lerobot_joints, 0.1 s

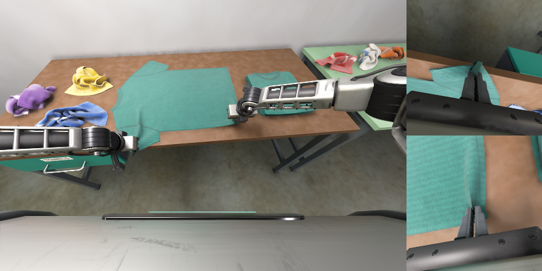R joints 78 32 -113 87 -123 50 -112, 523 -154 833, 37 4 -93, 9 -100 -1, 5. L joints 76 67 -121 120 -147 52 -95, 369 294 834, 37 4 -93, -9 100 1, 3. Torso joints 482. Base. Head 0 58. Camera 109 0 1340, 53 0 -85, 0 -100 0
{"right_j1.pos": 77.6, "right_j2.pos": 32.5, "right_j3.pos": -112.6, "right_j4.pos": 87.1, "right_j5.pos": -123.3, "right_j6.pos": 49.6, "right_j7.pos": -112.4, "right_grip.pos": 5, "left_j1.pos": 76.2, "left_j2.pos": 67.2, "left_j3.pos": -121.1, "left_j4.pos": 120.4, "left_j5.pos": -147.1, "left_j6.pos": 52.4, "left_j7.pos": -95.3, "left_grip.pos": 3, "t1.pos": 481.6, "forward.pos": 0.0, "left.pos": 0.0, "turn_left.pos": 0.0, "pan.pos": 0.0, "tilt.pos": 57.9}

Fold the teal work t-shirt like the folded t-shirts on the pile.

{"right_j1.pos": 77.6, "right_j2.pos": 33.1, "right_j3.pos": -112.7, "right_j4.pos": 88.3, "right_j5.pos": -124.1, "right_j6.pos": 49.9, "right_j7.pos": -111.5, "right_grip.pos": 6, "left_j1.pos": 75.9, "left_j2.pos": 67.6, "left_j3.pos": -121.2, "left_j4.pos": 121.3, "left_j5.pos": -147.9, "left_j6.pos": 52.7, "left_j7.pos": -94.8, "left_grip.pos": 0, "t1.pos": 481.6, "forward.pos": 0.0, "left.pos": 0.0, "turn_left.pos": 0.0, "pan.pos": -0.1, "tilt.pos": 57.9}
